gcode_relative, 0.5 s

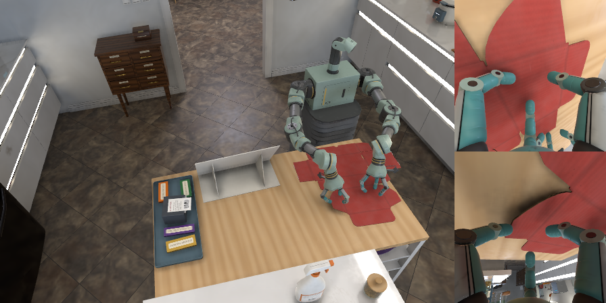R 725 -258 41, 34 24 -91, 10 95 29, 58, tips 0 -40 138, 31 18 137, -30 18 137. L 711 -60 23, 41 -15 -90, 89 30 35, 61, tips 0 40 142, 31 -17 139, -34 -20 142. Base. Camera 1519 -888 1370, -69 9 -72, 21 97 -8

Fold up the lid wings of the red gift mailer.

T1 G91 G1 X1.2 Y7.6 Z16.6 A1.9 B0.0 C0.1 S48.3
T1 M100 (thumb) 0.0 3.1 -2.3
T2 G91 G1 X0.0 Y0.0 Z0.0 A0.0 B0.0 C0.0 S86.4
T2 M100 (index) 1.5 -1.9 -0.3
M100 (base) 0.1 0.1 0.0
